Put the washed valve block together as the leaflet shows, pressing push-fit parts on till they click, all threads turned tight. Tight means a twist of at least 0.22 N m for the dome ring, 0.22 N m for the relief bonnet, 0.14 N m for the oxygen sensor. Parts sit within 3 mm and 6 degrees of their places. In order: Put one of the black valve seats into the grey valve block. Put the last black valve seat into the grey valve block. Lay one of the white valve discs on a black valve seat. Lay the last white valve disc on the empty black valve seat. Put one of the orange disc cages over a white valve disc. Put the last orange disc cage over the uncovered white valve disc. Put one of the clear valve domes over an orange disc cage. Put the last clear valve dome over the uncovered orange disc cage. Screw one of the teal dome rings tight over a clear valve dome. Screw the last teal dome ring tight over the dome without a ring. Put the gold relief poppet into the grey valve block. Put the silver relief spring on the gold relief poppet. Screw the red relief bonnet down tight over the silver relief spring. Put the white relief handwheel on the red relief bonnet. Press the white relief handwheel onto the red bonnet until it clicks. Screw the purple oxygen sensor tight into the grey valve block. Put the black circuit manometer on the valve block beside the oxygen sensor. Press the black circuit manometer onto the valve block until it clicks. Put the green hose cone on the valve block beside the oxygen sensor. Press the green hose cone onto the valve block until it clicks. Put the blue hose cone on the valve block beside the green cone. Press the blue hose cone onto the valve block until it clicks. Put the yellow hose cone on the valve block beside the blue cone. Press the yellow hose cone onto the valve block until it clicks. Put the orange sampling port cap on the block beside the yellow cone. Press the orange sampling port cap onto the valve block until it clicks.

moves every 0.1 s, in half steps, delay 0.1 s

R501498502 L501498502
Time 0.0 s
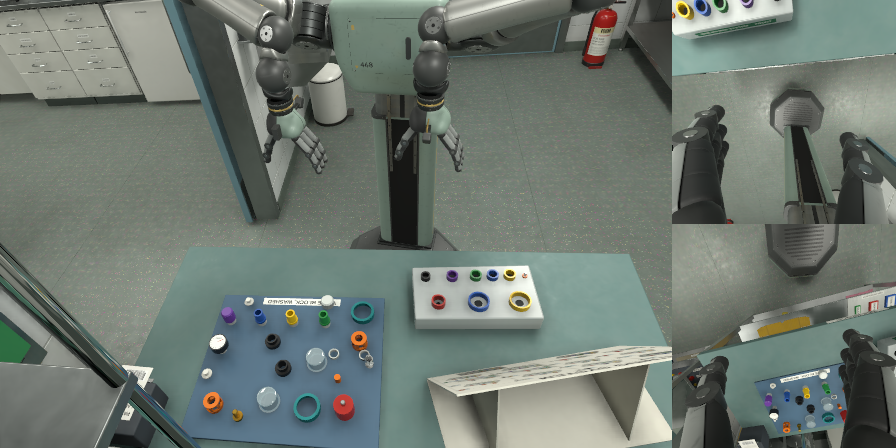C545 R451670476500600500595500470126t500425645i523574647m500574647r477574647e405576532 L535673470500600501405500530126t500576645i523426647m500426647r477426647e606581468

R501492502 L501492502
R501478502e501482497 L501480502e499482498
R501464502e501464497 L501464502e496466497
R502456504e501458497 L500456504e496458497
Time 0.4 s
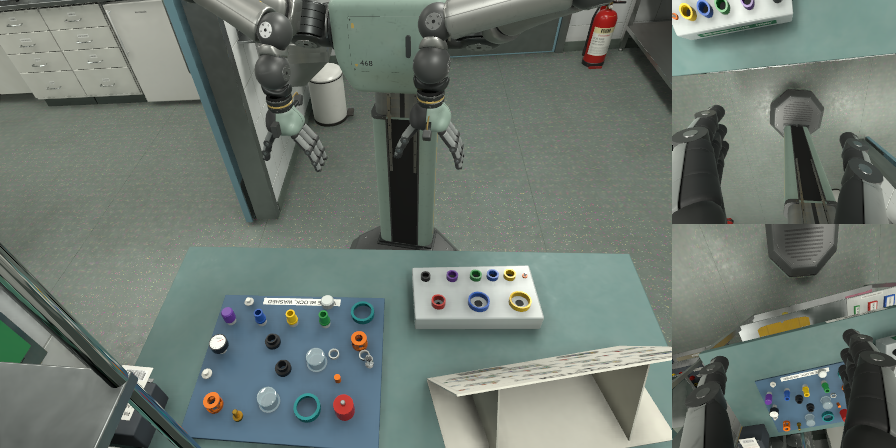C545 R451667476500600501595500470126t500425645i523574647m500574647r477574647e406574533 L535669469500600501405500530126t500576645i523426647m500426647r477426647e606579469

R500460504e500462496 L500460504e497462499
R499470503e500470496 L501470502e498468496
R501486502 L501486502
hold
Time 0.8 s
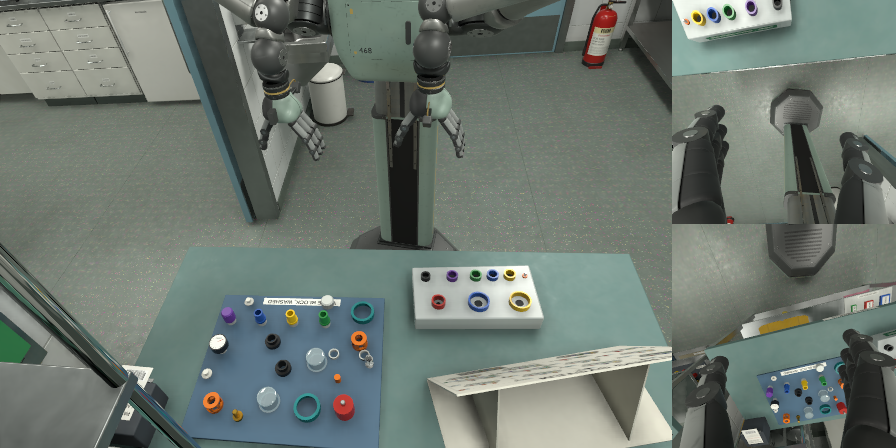C545 R451660476500600500595500470126t500425645i523574647m500574647r477574647e405566532 L535662470500600501405500530126t500576645i523426647m500426647r477426647e606571468

hold
hold
hold
B500500501
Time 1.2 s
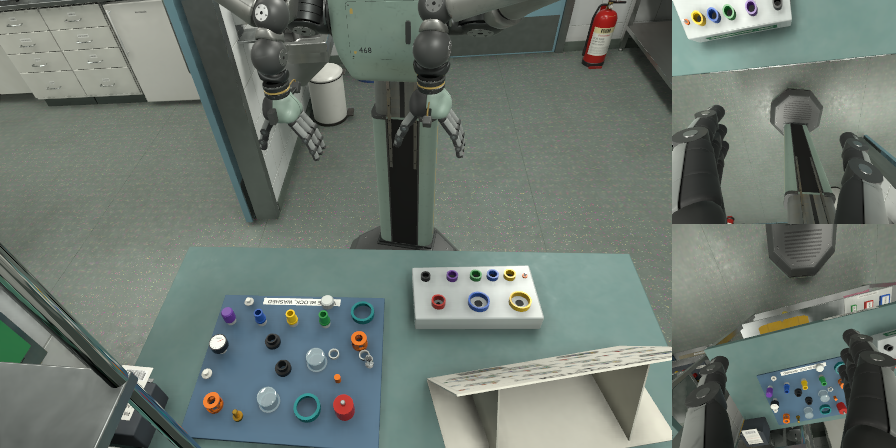C545 R451660476500600501595500470126t500425645i523574647m500574647r477574647e406565532 L535662470500600501405500530126t500576645i523426647m500426647r477426647e606570468

B500498505
B499496514
B498493524
B497491533
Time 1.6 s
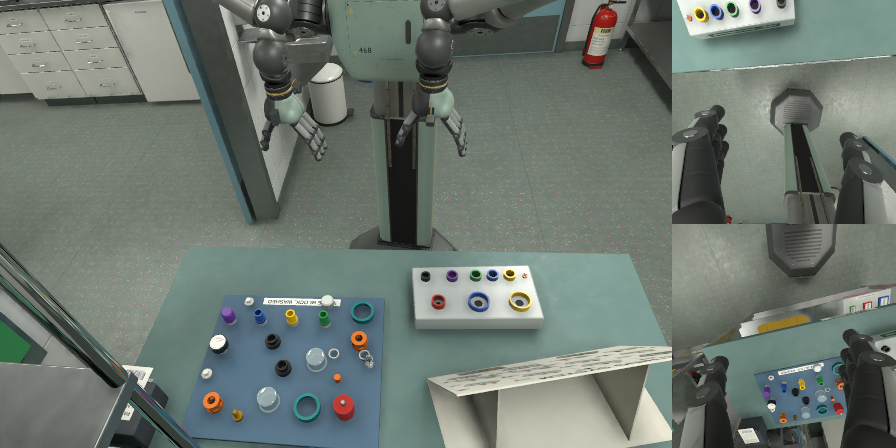C545 R453660474500600501596500473126t500425645i523574647m500574647r477574647e406565531 L537662470500600501404500527126t500576645i523426647m500426647r477426647e608570470

B497488542
B496486549
B496484556
B495482564
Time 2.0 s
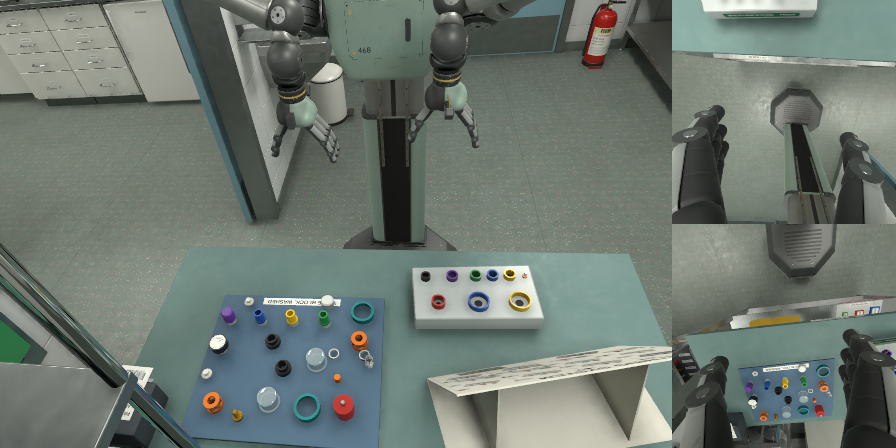C545 R460660469500600501599500484126t500425645i523574647m500574647r477574647e407565519 L544662475500600501401500517126t500576645i523426647m500426647r477426647e615570483

B495480569
B495479573
L499498503 B495477578
B495477580
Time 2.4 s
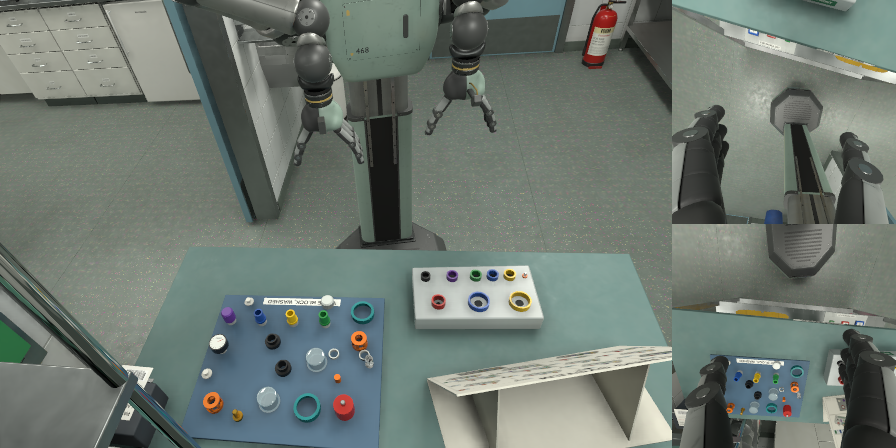C545 R477660461500600501600500507126t500425645i523574647m500574647r477574647e413565500 L558662487500600501400500493126t500576645i523426647m500426647r477426647e624570508

B495477581
B495477580
B495477580
B495478578
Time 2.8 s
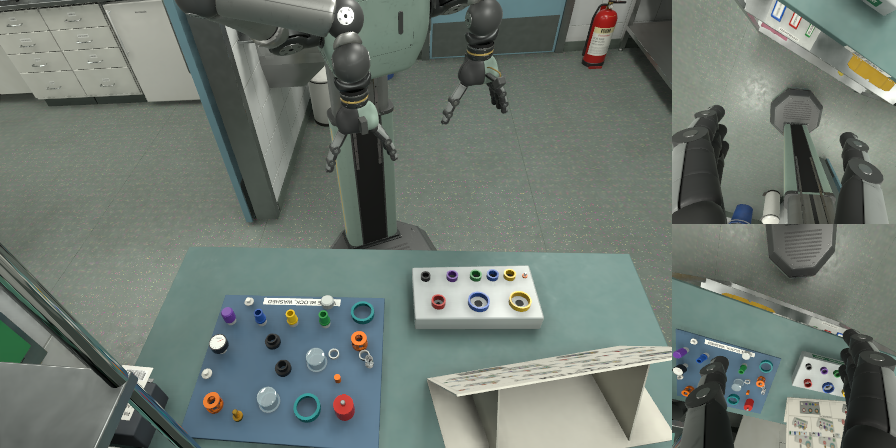C545 R496660457500600501595500531126t500425645i523574647m500574647r477574647e425565479 L568662501500600501405500469126t500576645i523426647m500426647r477426647e627570538

B495478576
B495480570
B495482564
B496483559
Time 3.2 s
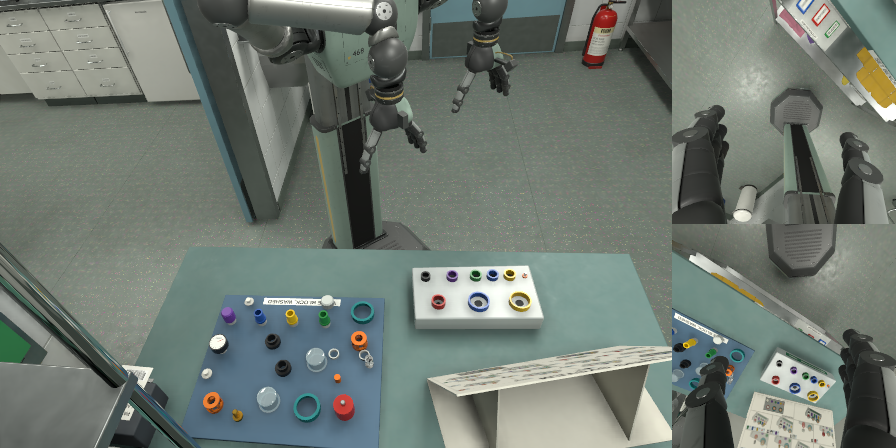C545 R514660458500600501586500551126t500425645i523574647m500574647r477574647e440565463 L574662517500600501414500449126t500576645i523426647m500426647r477426647e624570566

B496485551
B497487545
B498490535
B498493527
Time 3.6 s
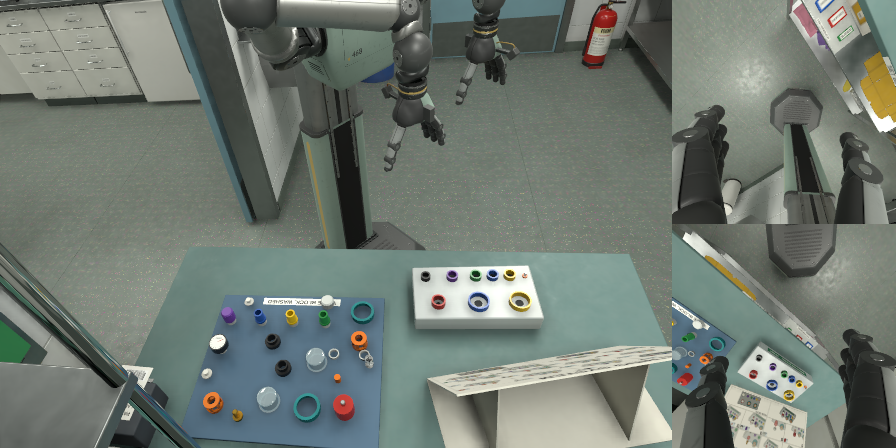C545 R525660461500600501577500564126t500425645i523574647m500574647r477574647e452565454 L576662528500600501423500437126t500576645i523426647m500426647r477426647e617570585

B498495517
B499498508
hold
hold
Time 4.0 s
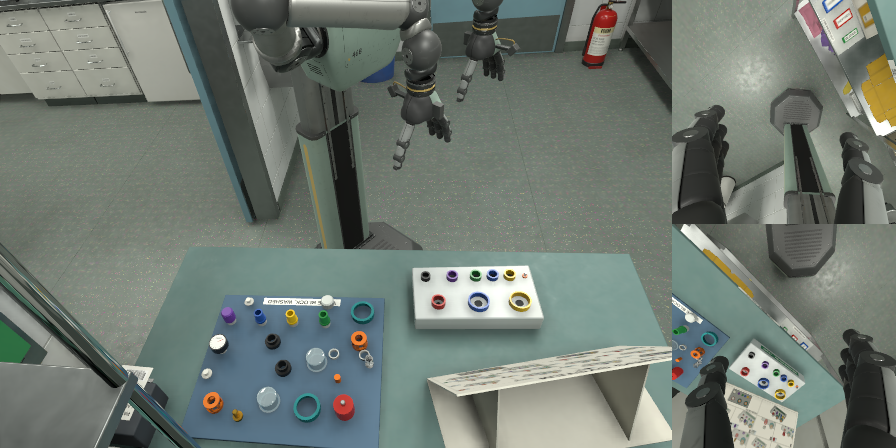C545 R529660462500600501574500567126t500425645i523574647m500574647r477574647e457565451 L577662531500600501426500433126t500576645i523426647m500426647r477426647e614570592

hold
hold
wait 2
Ri500504499r500504499
Ri500512494r500512494
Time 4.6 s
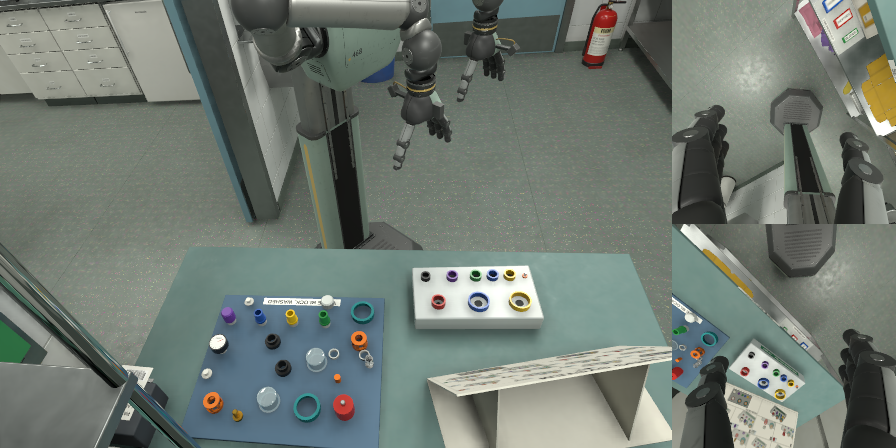C545 R529660462500600501574500567126t500425645i523574647m500574647r477574647e457565451 L577662531500600501426500433126t500576645i523426647m500426647r477426647e614570592

Ri500518490r500518490
Ri500517490r500517490
Ri500513491r500513491
Ri500511492r500511492
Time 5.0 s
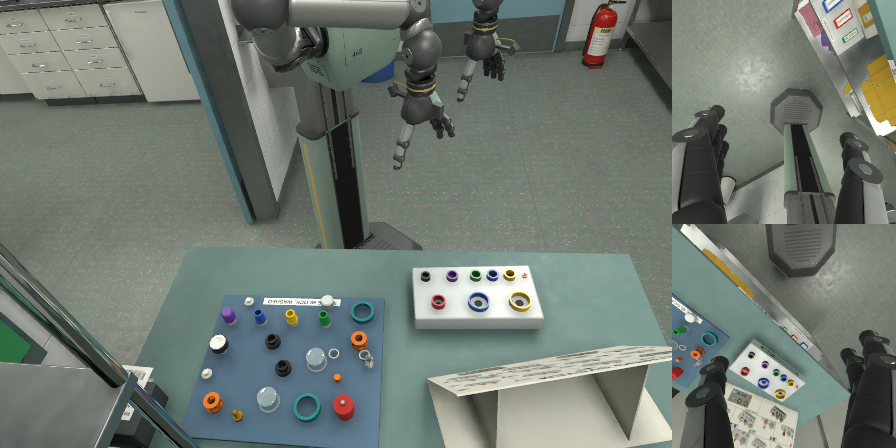C545 R529660462500600501574500567126t500425645i523590638m500574647r477590638e457565451 L577662531500600501426500433126t500576645i523426647m500426647r477426647e614570592

Ri500508493r500508493
Ri500506496r500506496
R498500501t500501500m500499500
R492510497t500505500m500496500
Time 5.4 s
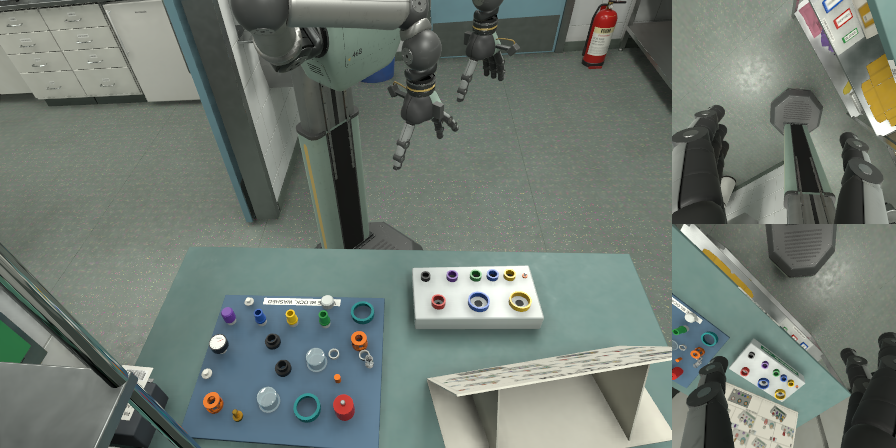C545 R529660462500600501574500567126t500424645i523601630m500574647r477601630e457565451 L577662531500600501426500433126t500576645i523426647m500426647r477426647e614570592

R486526493t500508500m500492500
R477548484500502500500t500510500m500491500
R468568475500506500500t500510500m500490500
R458584467499508498500t500509500m500490500e476546474
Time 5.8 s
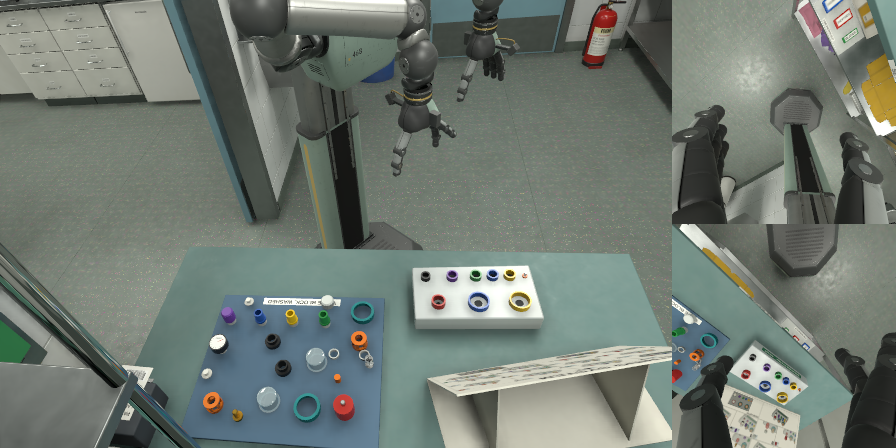C545 R526666460500600501575500566116t500432645i523602629m500566647r477602629e456569449 L577662531500600501426500433126t500576645i523426647m500426647r477426647e614570592

R448596460499510498500t500507499m500489499e468562469
R441600455500512500500t500506499m500489499e456582463
R437602450500514500500t500506500m500489500e449590467
R430598447499516498500t500507500m500490500e438590476
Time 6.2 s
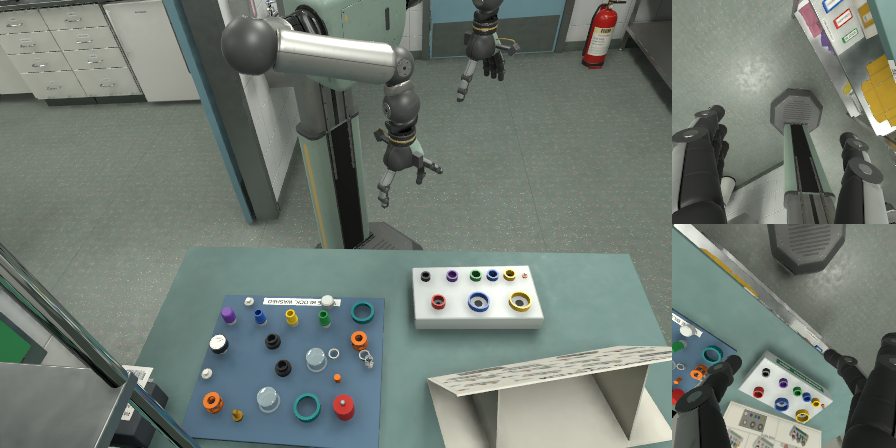C545 R517683452500600501579500562096t500441645i523602629m500554647r477602629e448582442 L577662531500600501426500433126t500576645i523426647m500426647r477426647e614570592

R426590442499516498500t500508500m500489500e427590486
R419576437499516498500t500509500m500489500e424576498
R414562430499518498500t500509500m500488500e420564509
R407542425497520499500t500509500m500488500e420548518
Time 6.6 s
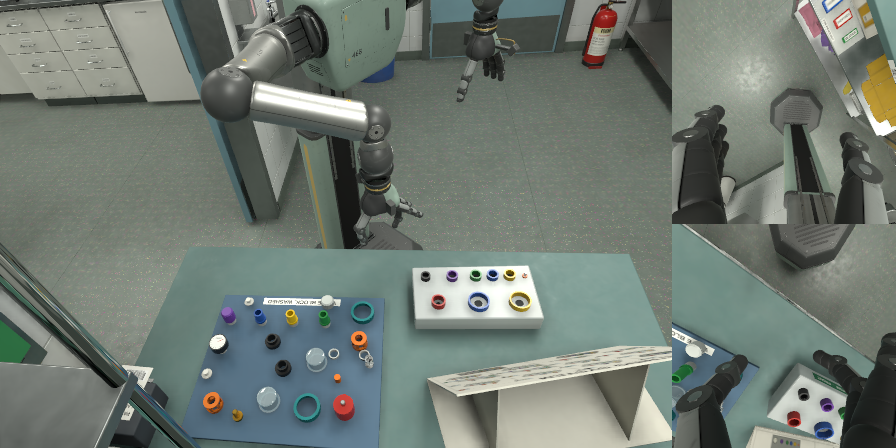C545 R499706438500600501586499551073t500449645i523602629m500540646r477602629e433601439 L577662531500600501426500433126t500576645i523426647m500426647r477426647e614570592

R399524422498522501500t500509500m500495500
R398508420500522500500t500509500m500495500
R397504418500524500500t500509500m500496500
R400504421498522501500t500510500
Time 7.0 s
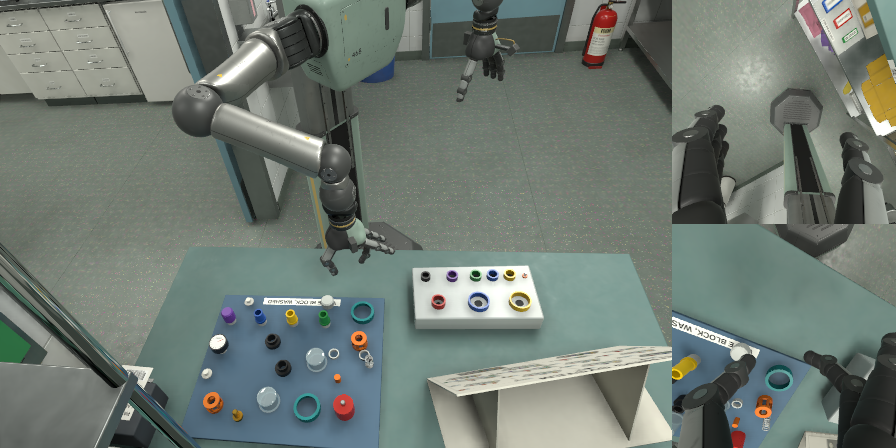C545 R477713421500600501593499536054t500459645i523602629m500530647r477602629e415609445 L577662531500600501426500433126t500576645i523426647m500426647r477426647e615570592

R400504419498522501500t500505499m500497499
R400502419498522501500t500516496i500497502m500476492r500497502
R398502420498522501500t500502500i500500499m500500501r500500499
R405504426498520501500t500503501i500501499m500506502r500501499
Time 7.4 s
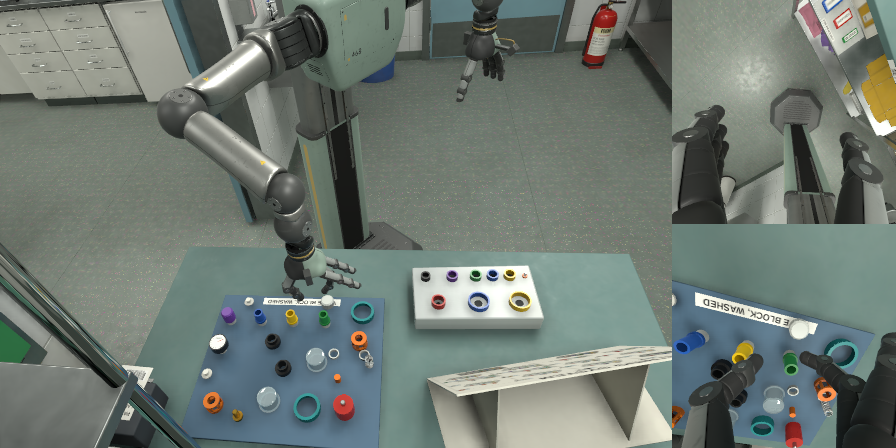C545 R455714403500600501598499520035t500469644i523601630m500521645r477601630e406612450 L577662531500600501426500433126t500576645i523426647m500426647r477426647e615570592

R415506432498518501500t500499501m500512503
R432510446498514501500
R453516462498508501500
R473520480
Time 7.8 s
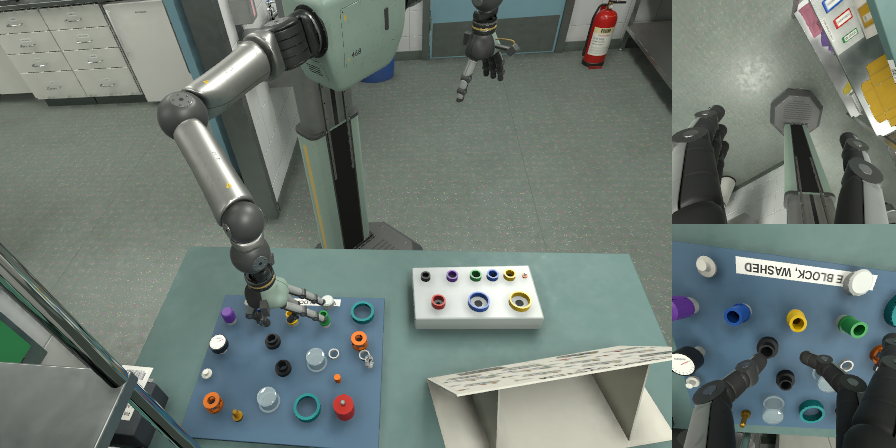C545 R436716388500600500600500507038t500471645i523603629m500526646r477603629e406614449 L577662531500600501426500433126t500576645i523426647m500426647r477426647e615570592

R488518493
R496512500
hold
hold
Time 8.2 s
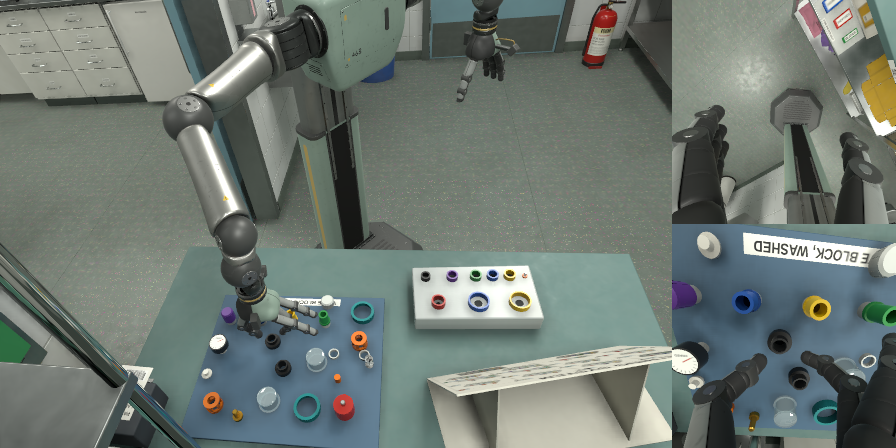C545 R432720384500600500600500506038t500471645i523602629m500527646r477602629e409615448 L577662531500600501426500433126t500576645i523426647m500426647r477426647e615570592

hold
hold
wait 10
R501494506
hold
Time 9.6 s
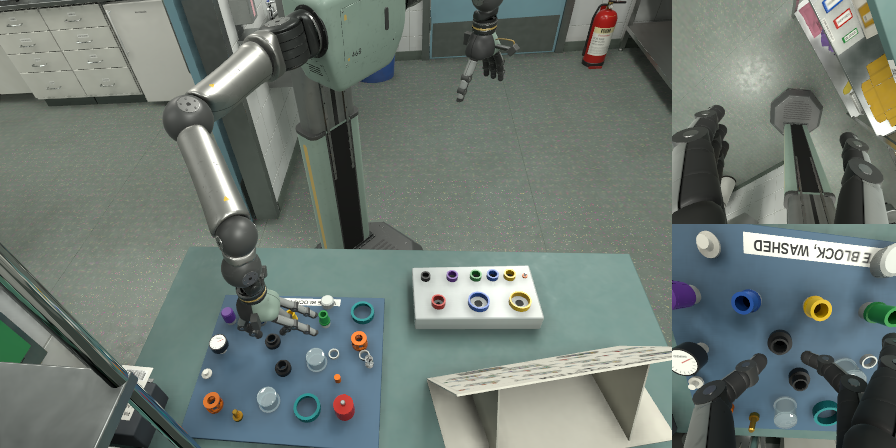C545 R432720385500600500600500506038t500471645i523602629m500527646r477602629e408615448 L577662531500600501426500433126t500576645i523426647m500426647r477426647e615570592

hold
hold
R495512504502500499500
R492528506
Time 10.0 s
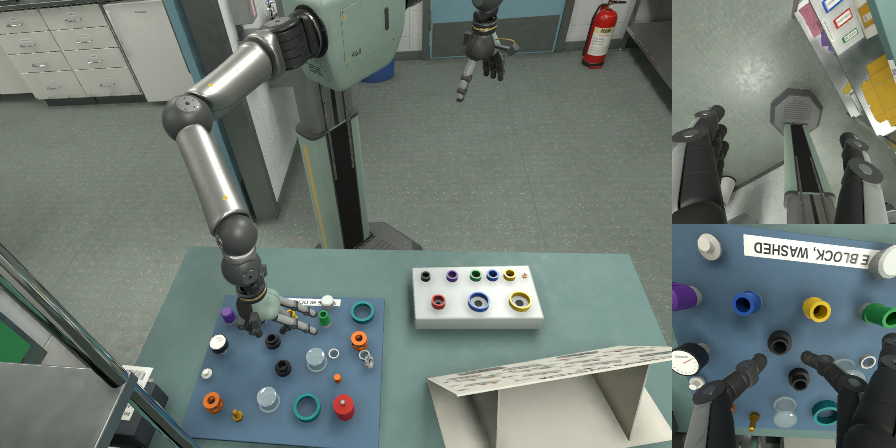C545 R432720385500600500600500506038t500471645i523602629m500527646r477602629e408615448 L577662531500600501426500433126t500576645i523426647m500426647r477426647e615570592

R492530506
R495522504
R500512504
R502502504
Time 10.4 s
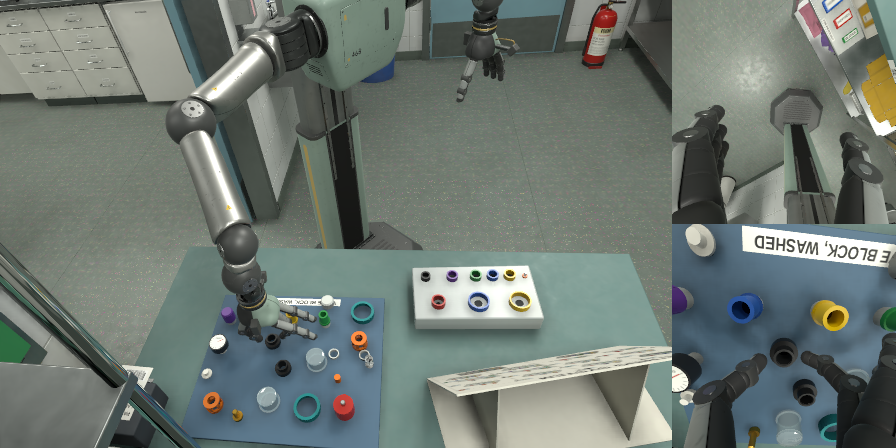C545 R430726385500600501600500506038t500471645i523602629m500527646r477602629e409617447 L577662531500600501426500433126t500576645i523426647m500426647r477426647e615570592

hold
Rt500501500m500499500
Rt500505500m500495500
hold
Rt500505500m500495500
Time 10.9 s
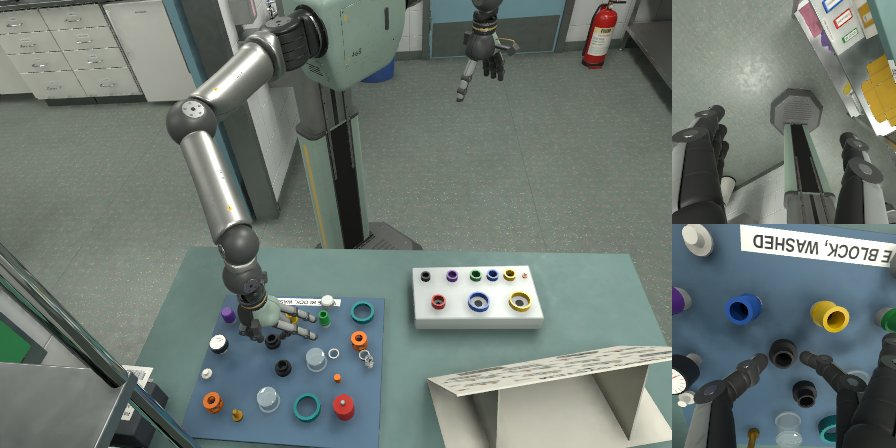C545 R430727386500600500600500506036t500472645i523602629m500526646r477602629e410617447 L577662531500600501426500433126t500576645i523426647m500426647r477426647e615570592

Rt500504500m500495500
Rt500504500m500495500
Rt500504500m500495500
Rt500504500m500495500
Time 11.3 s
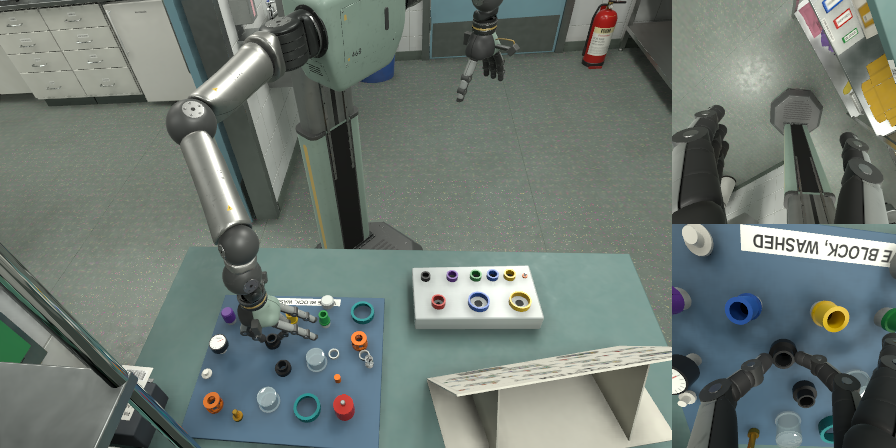C545 R430727385500600500600500506023t500478645i523602629m500519647r477602629e410617447 L577662531500600501426500433126t500576645i523426647m500426647r477426647e615570592

Rt500501500m500498499
Rt500504498i500497503m500493497r500497503
Rt500507497i500494505m500489495r500494505
Ri500494505m500489496r500494505
Rt500507498i500494505r500494505
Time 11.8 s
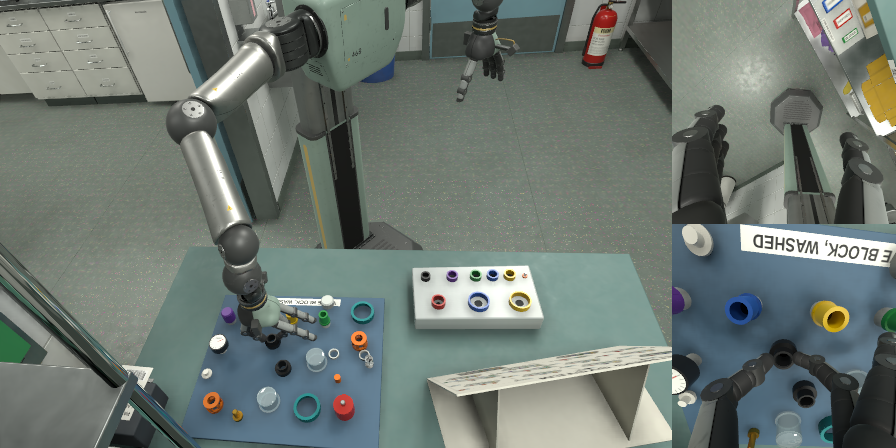C545 R430727385500600500600500506020t500479644i523599632m500517646r477599632e410617447 L577662531500600501426500433126t500576645i523426647m500426647r477426647e615570592

Rt500507498i500494505m500489497r500494505
Ri500493505r500493505
Rt500508498i500494504r500494504
Ri500496503m500488496r500496503
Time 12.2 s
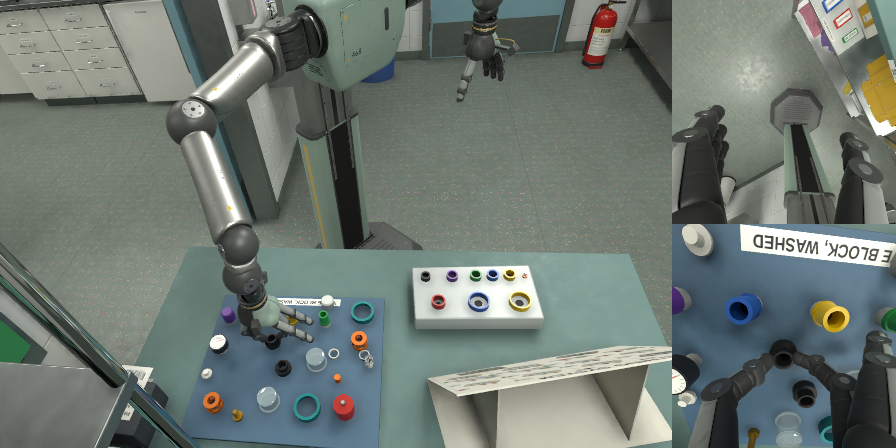C545 R430727385500600500600500506020t500479644i523591638m500517646r477591638e410617447 L577662531500600501426500433126t500576645i523426647m500426647r477426647e615570592

R499494503i500495503r500495503
R499480503
R504462503i500498501r500498501
R520446504i500498501r500498501
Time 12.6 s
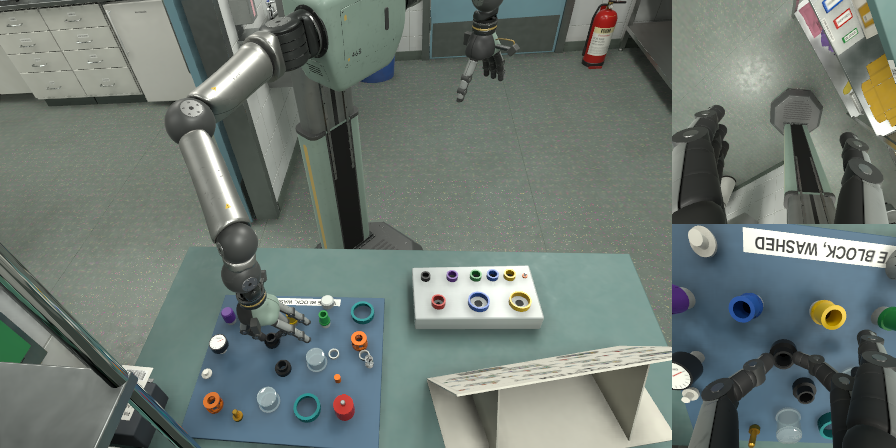C545 R430724385500600500600500506020t500480645i523586642m500517646r477586642e409617448 L577662531500600501426500433126t500576645i523426647m500426647r477426647e615570592

R537438504
R549446505i500497501r500497501
R551462505
R539476503498500501500i500497501r500497501
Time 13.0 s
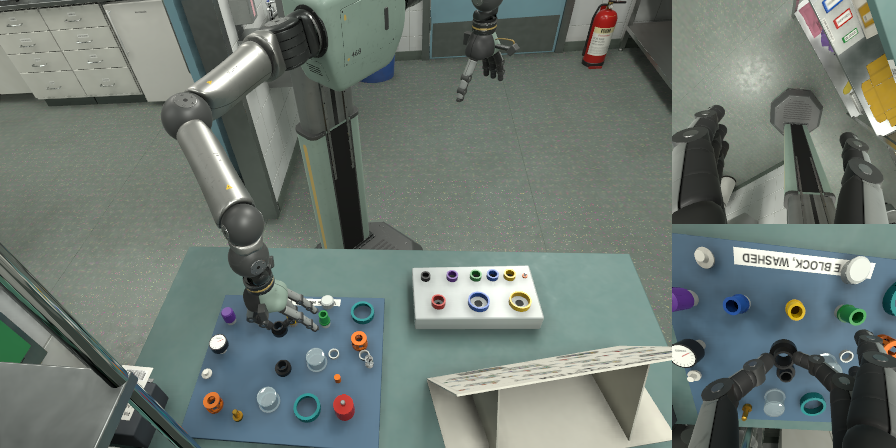C545 R439713386500600500600500506020t500480645i523583643m500517646r477583643e408614448 L577662531500600501426500433126t500576645i523426647m500426647r477426647e615570592

R526486503i500496502r500496502
R512490503
hold
hold
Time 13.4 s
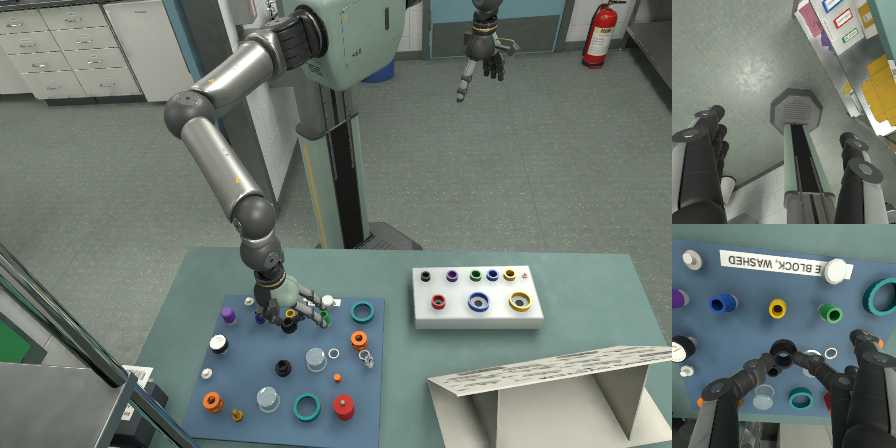C545 R443711386500600500600500506020t500480645i523579645m500517646r477579645e410613447 L577662531500600501426500433126t500576645i523426647m500426647r477426647e615570592

hold
B500500501
B500498506
B499494517
B499488530
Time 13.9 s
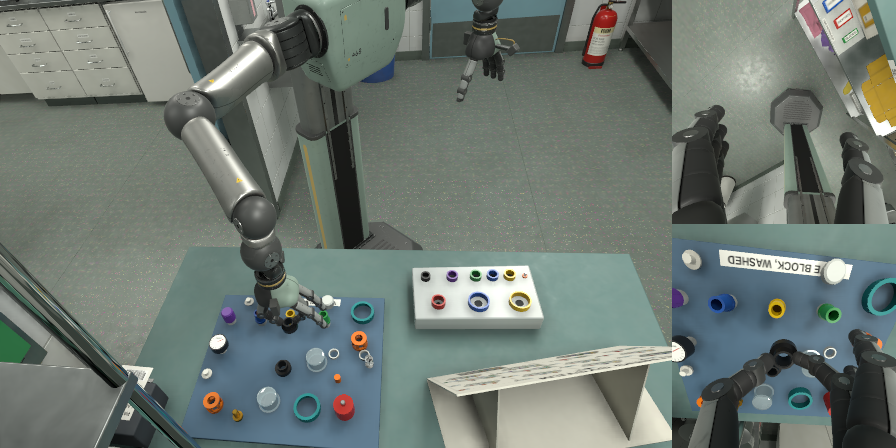C545 R444711385500600500600500506020t500480645i523579645m500517646r477579645e411613446 L577662531500600501426500433126t500576645i523426647m500426647r477426647e614570592

B498484542
B498480553
B498477561
B499474568
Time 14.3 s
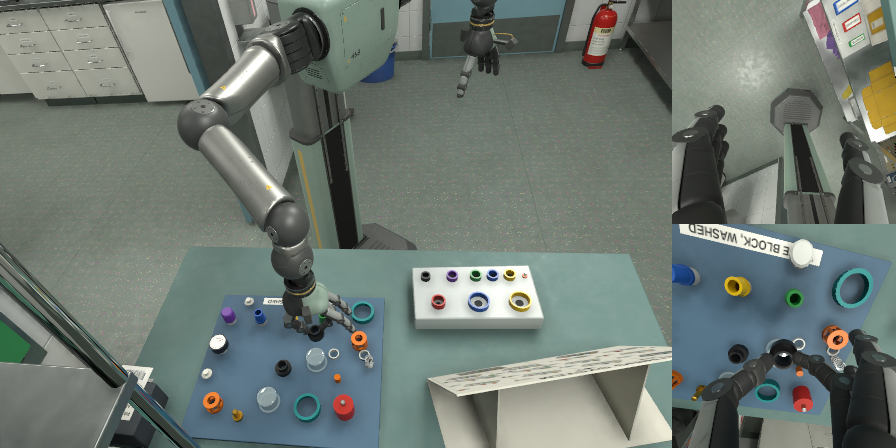C545 R462711378500600500598500518020t500480645i523579645m500517646r477579645e422613435 L576662539500600501435500424126t500576645i523426647m500426647r477426647e606570604

B499473572
B499472576
B498472577
B498472575
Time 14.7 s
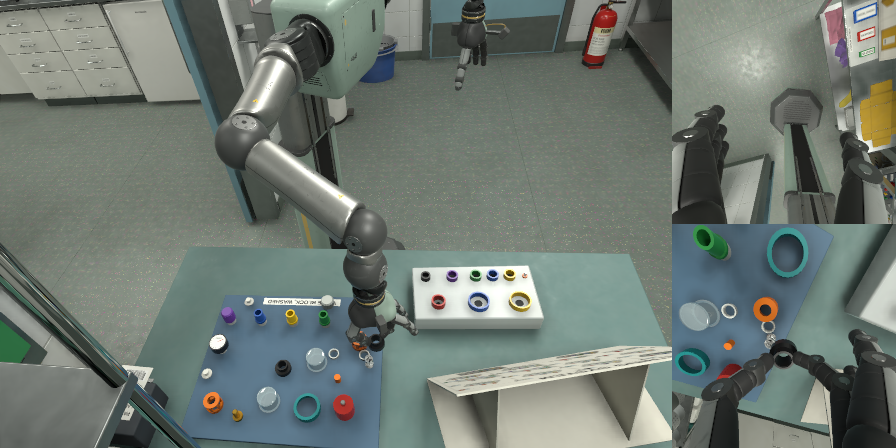C545 R497711370500600500592500539020t500480645i523579645m500517646r477579645e445613416 L573662552499600501452500412126t500576645i523426647m500426647r477426647e588570622

B498473572
B499475567
B499479558
B499482549
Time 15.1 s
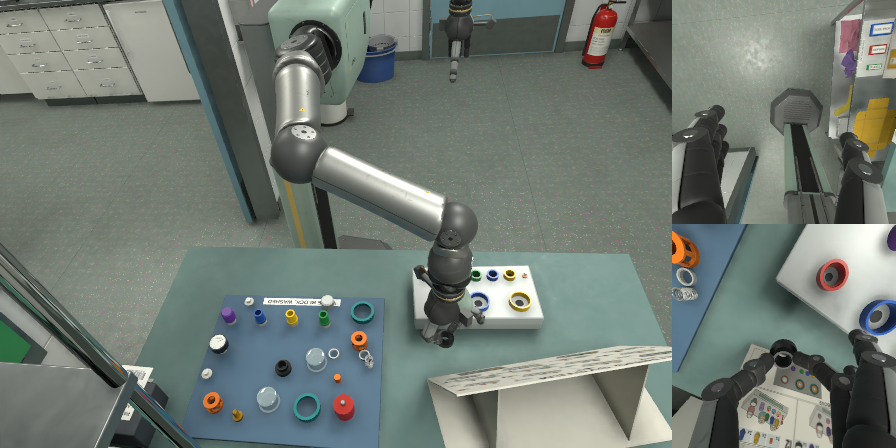C545 R532711370500600500582500558020t500480645i523579645m500517646r477579645e471613404 L567662564499600500473500404126t500576645i523426647m500426647r477426647e567570636

B498486539
B499490527
B499495514
hold
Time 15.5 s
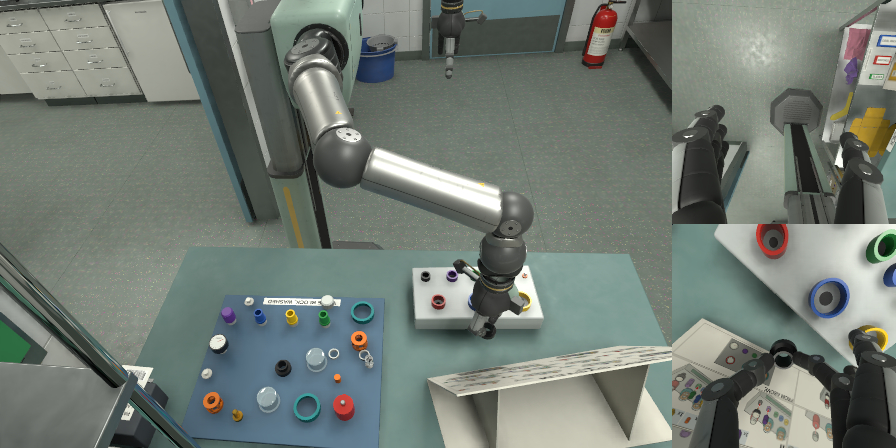C545 R552711373500600500574500567020t500480645i523579645m500517646r477579645e487613400 L563662570499600500484500401126t500576645i523426647m500426647r477426647e554570641

hold
hold
hold
hold
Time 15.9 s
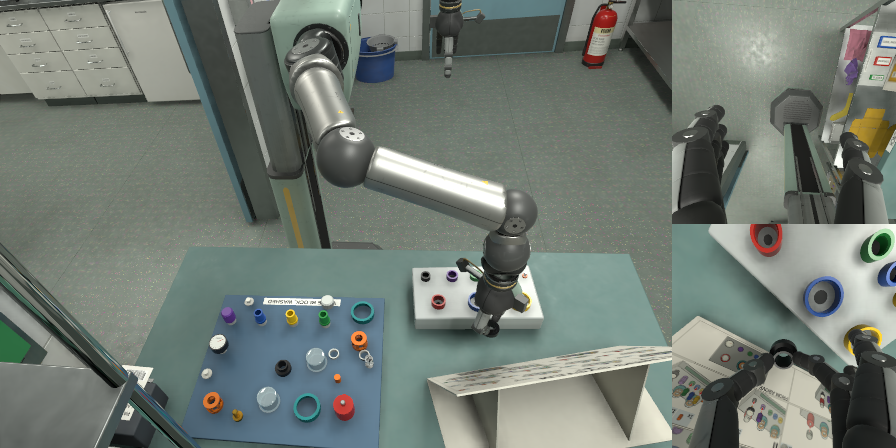C545 R552711374500600500573500568020t500480645i523579645m500517646r477579645e488613400 L563662571499600500485500401126t500576645i523426647m500426647r477426647e553570642

R509496514500502500500
R522492527500504500500
R538488542500506500500
R550486554500508500500
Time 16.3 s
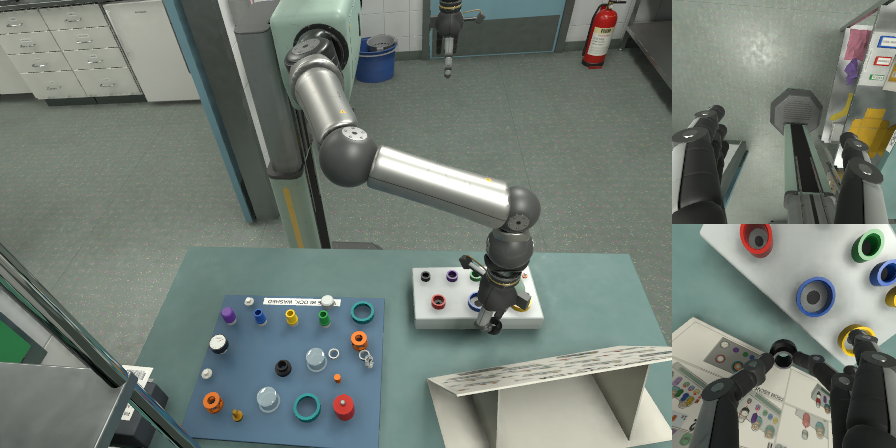C545 R555710376500600500574500567020t500480645i523579645m500517646r477579645e490612400 L563662570499600500485500401126t500576645i523426647m500426647r477426647e553570641

R560484562500510500500
R561484564500512500500
R553490555500510500500
R538498542500506500500
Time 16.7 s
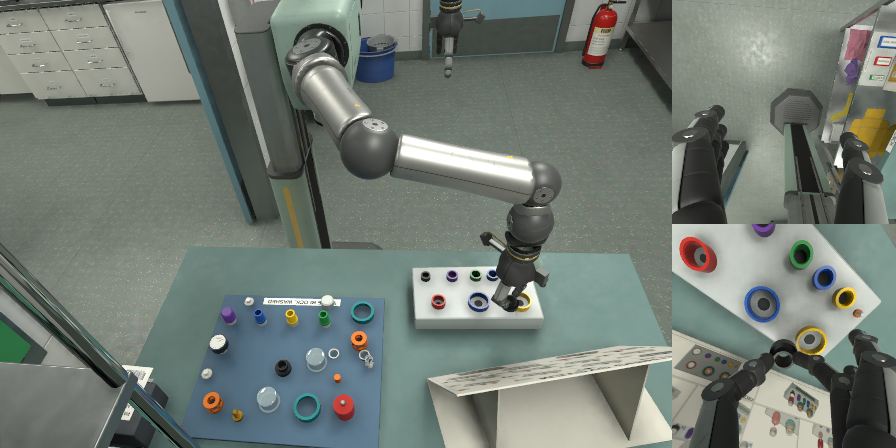C545 R566708387500600500578500562020t500480645i523579645m500517646r477579645e499611403 L563662570499600500485500401126t500576645i523426647m500426647r477426647e553570641

R521508525500504500500
R505512511
R499508503
hold
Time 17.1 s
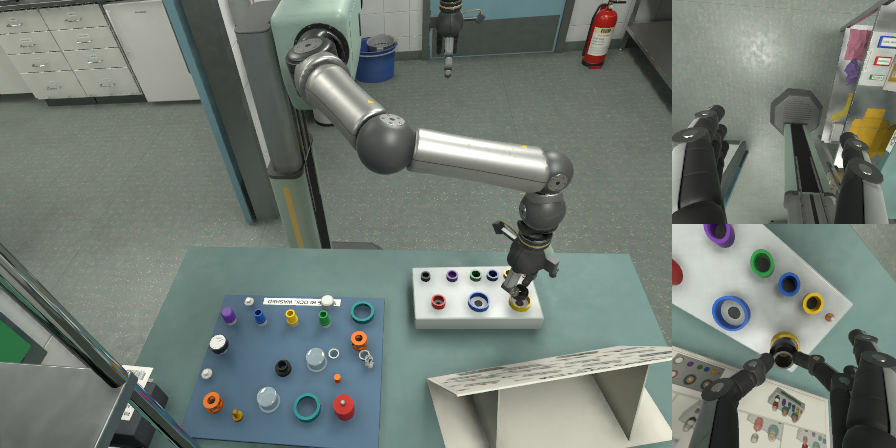C545 R573709394500600500581500558020t500480645i523579645m500517646r477579645e505612405 L563662570499600500485500401126t500576645i523426647m500426647r477426647e553570641

hold
hold
hold
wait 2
R501500502501500502500
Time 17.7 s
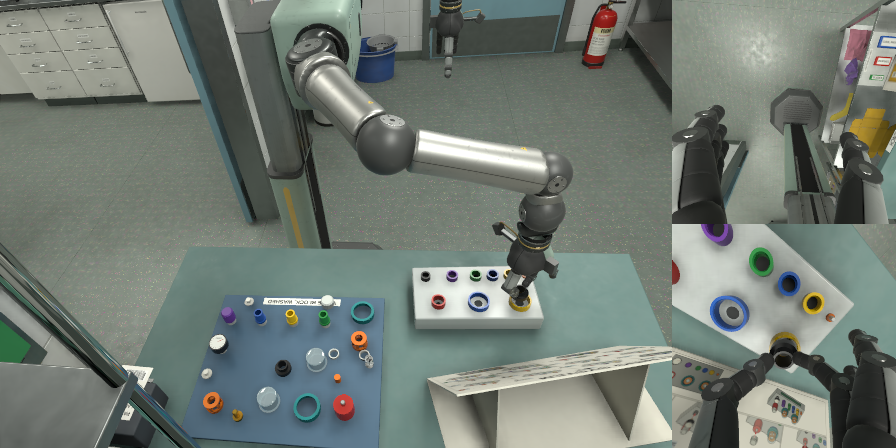C545 R573710394500600500581500558020t500480645i523579645m500517646r477579645e505612405 L563662570499600500485500401126t500576645i523426647m500426647r477426647e553570641

R504502500
R506502499499500503500
R504504500499500503500
R501506502
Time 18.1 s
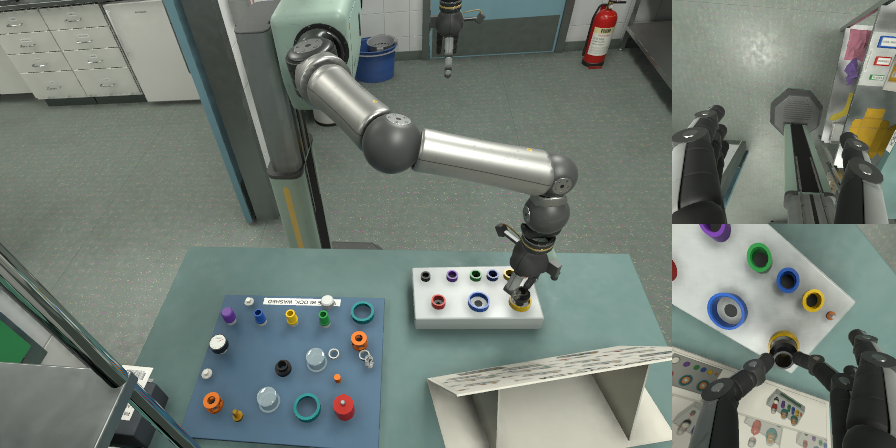C545 R574711393499600500581501558020t500480645i523579645m500517646r477579645e507612406 L563662570499600500485500401126t500576645i523426647m500426647r477426647e553570641

R496506502
R496506502
R497506504
R499506503
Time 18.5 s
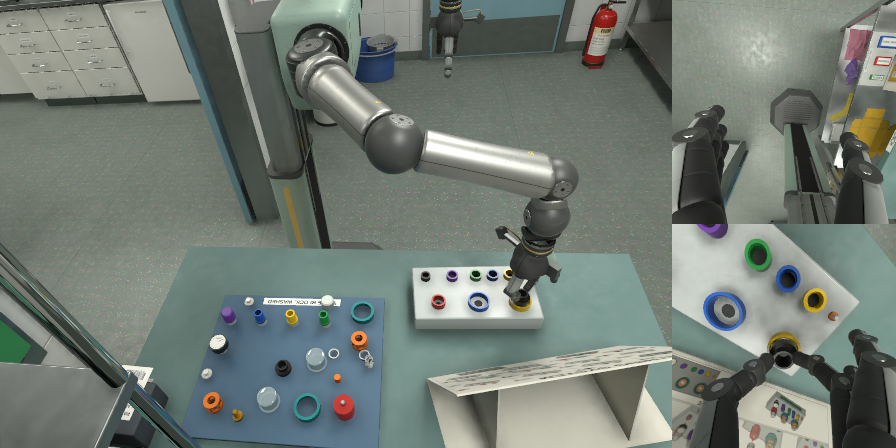C545 R575713393498600500581502558020t500480645i523579645m500517646r477579645e508613406 L563662570499600500485500401126t500576645i523426647m500426647r477426647e553570641

R499508503
R499508503
R499506503
R497506504
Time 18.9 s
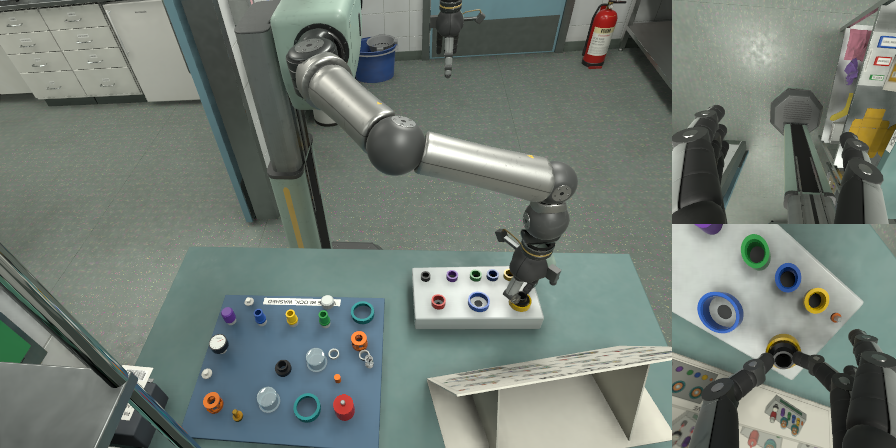C545 R575715393498600500581502558020t500480645i523579645m500517646r477579645e509614406 L563662570499600500485500401126t500576645i523426647m500426647r477426647e553570641

R497506504
R497506504
hold
R499498503
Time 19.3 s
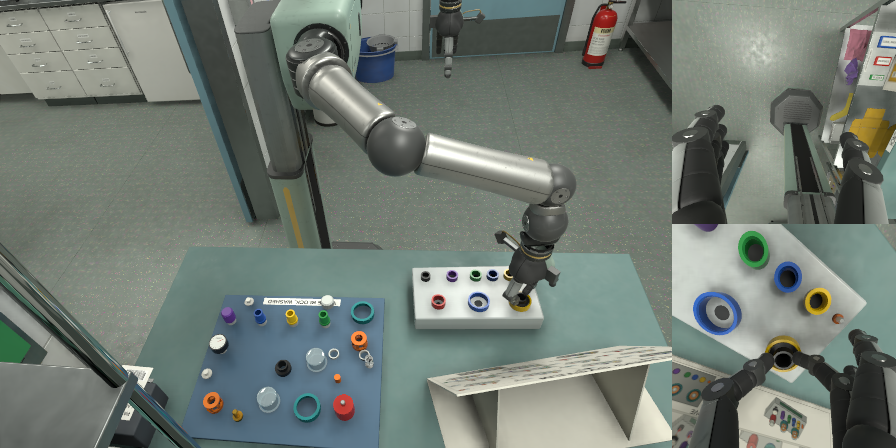C545 R575716393498600500581502558020t500480645i523579645m500517646r477579645e509615406 L563662570499600500485500401126t500576645i523426647m500426647r477426647e553570641

hold
hold
hold
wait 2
Rt500505498i500499500m500493498r500499500
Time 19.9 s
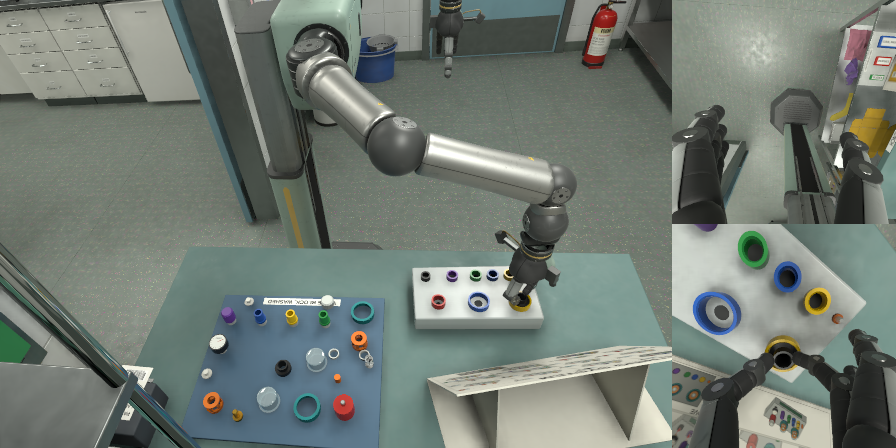C545 R575716393498600500581502558020t500480645i523579645m500517646r477579645e509615407 L563662570499600500485500401126t500576645i523426647m500426647r477426647e553570641

Rt500501500i500499500m500499500r500499500
Rt500499500i500501500m500501500r500501500
Ri500501500r500501500
Rt500499500m500501500
